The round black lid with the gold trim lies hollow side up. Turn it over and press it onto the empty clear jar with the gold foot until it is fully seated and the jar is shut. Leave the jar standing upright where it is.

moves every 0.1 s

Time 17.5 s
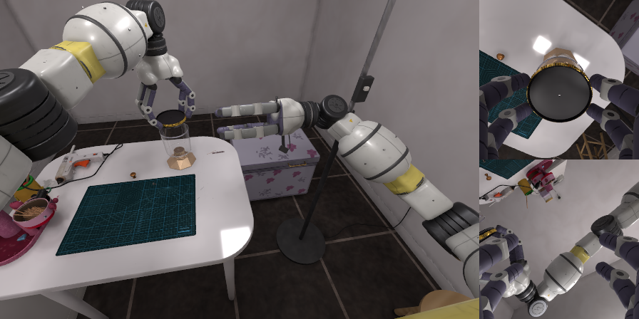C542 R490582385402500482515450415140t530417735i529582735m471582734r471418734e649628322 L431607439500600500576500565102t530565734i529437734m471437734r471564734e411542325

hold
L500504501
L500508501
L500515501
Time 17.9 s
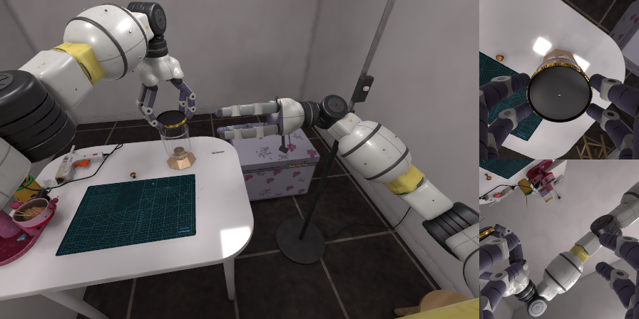C542 R490582385402500482515450415140t530417735i529582735m471582734r471418734e649628322 L431609440500600500576500565102t530565734i529437734m471437734r471564734e410543325

L499521501
L499520501
L499515502
L500508501500499499500
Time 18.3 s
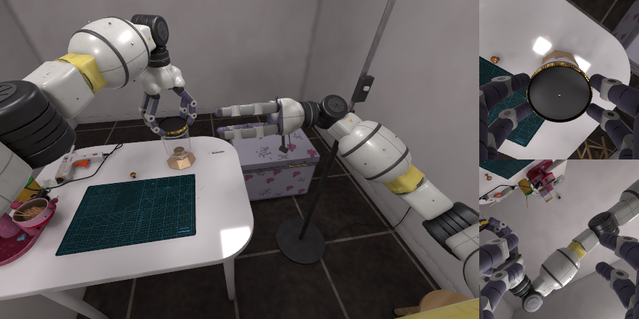C542 R490582385402500482515450415140t530417735i529582735m471582734r471418734e649628322 L431617440499600500576500565102t530565734i529437734m471437734r471564734e408547325

L501506500500497500500
L500505500500495500500
L500504500500494500500
L500503500500494500500
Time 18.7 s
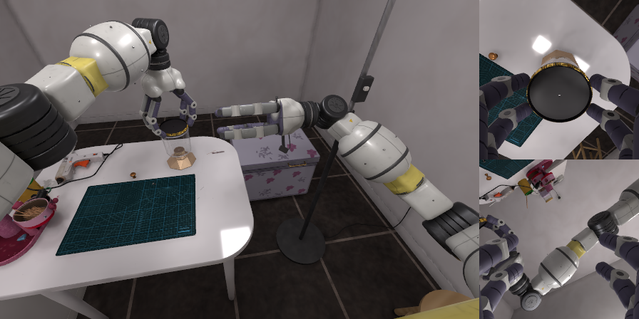C542 R490582385402500482515450415140t530417735i529582735m471582734r471418734e649628322 L431619440500600500572500570102t530565734i529437734m471437734r471564734e407548326

L500503500500494500500
L500501500500494500500
L500500500500495500500
L500501500500497500500
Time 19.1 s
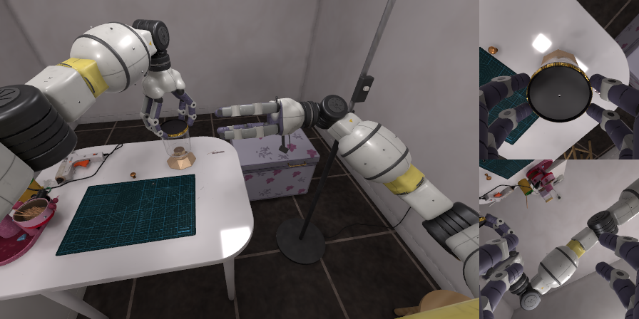C542 R490582385402500482515450415140t530417735i529582735m471582734r471418734e649628322 L431620440500600500566500576102t530565734i529437734m471437734r471564734e407549326

hold
hold
L500502500t500486498i500522497m500522497r500476497
L500504500t500476496i500537493m500536493r500462493
L500507500t500471495i500543491m500543491r500456491
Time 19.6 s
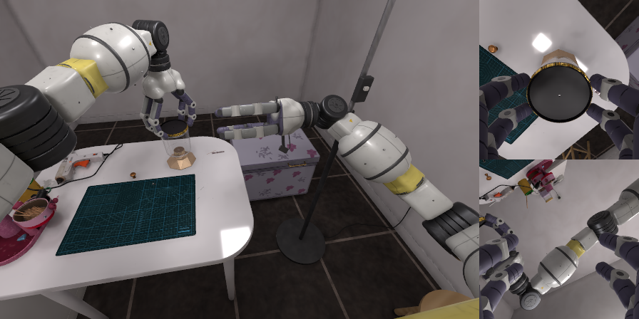C542 R490582385402500482515450415140t530417735i529582735m471582734r471418734e649628322 L431620440500600500565500576102t530565734i529437734m471437734r471564734e407549326

L500509501r500455490
L500512501t499471495
L501515501
L500517500i500543491r500456491
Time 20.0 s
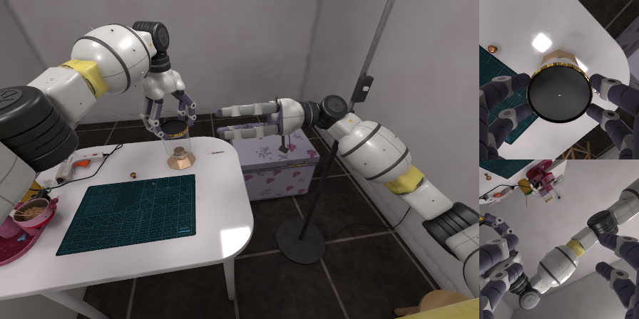C542 R490582385402500482515450415140t530417735i529582735m471582734r471418734e649628323 L431621441500600500565500576100t530564734i529438734m471438733r471564734e408549326

L500519500
L500519501
hold
L501516501
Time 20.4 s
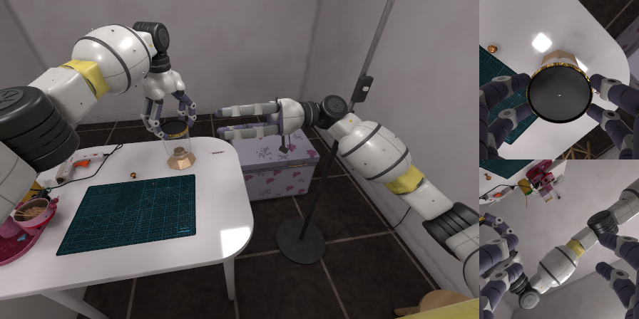C542 R490582385402500482515450415140t530417735i529582735m471582734r471418734e649628323 L431621441500600500565500576100t530564734i529438734m471438733r471564734e408549326

L500513501
L500508501
L500504500
L500501500
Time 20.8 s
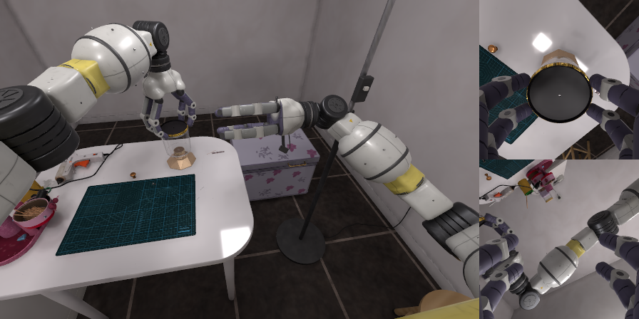C542 R490582385402500482515450415140t530417735i529582735m471582734r471418734e649628322 L431620440500600499565500576100t530564734i529438734m471438733r471564734e408549326

L500498501
hold
hold
L500499500
